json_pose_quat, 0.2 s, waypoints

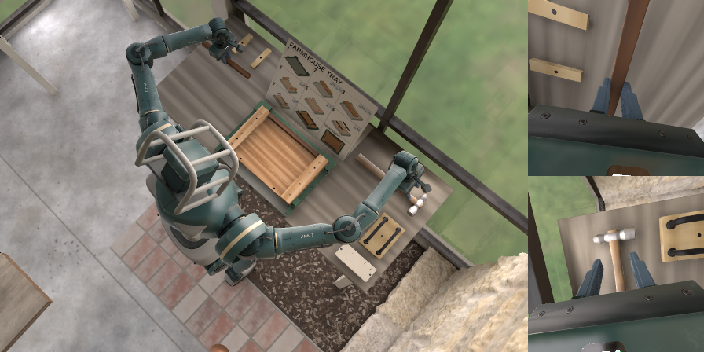R 630 -436 113, 9 -37 -93, -98 -20 -1, 44. L 470 445 100, 0 0 -100, -99 -16 0, 18. Base. Camera 36 -464 1744, 13 25 -96, 76 -65 -6
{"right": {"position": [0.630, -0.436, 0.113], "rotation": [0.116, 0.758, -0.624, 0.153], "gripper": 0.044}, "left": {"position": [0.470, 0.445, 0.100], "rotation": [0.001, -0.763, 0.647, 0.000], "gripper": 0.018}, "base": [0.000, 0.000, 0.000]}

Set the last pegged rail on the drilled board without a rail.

{"right": {"position": [0.629, -0.436, 0.114], "rotation": [0.117, 0.757, -0.623, 0.155]}, "left": {"position": [0.469, 0.445, 0.101], "rotation": [0.002, -0.763, 0.647, -0.002], "gripper": 0.000}, "base": [-0.045, 0.000, 0.066]}
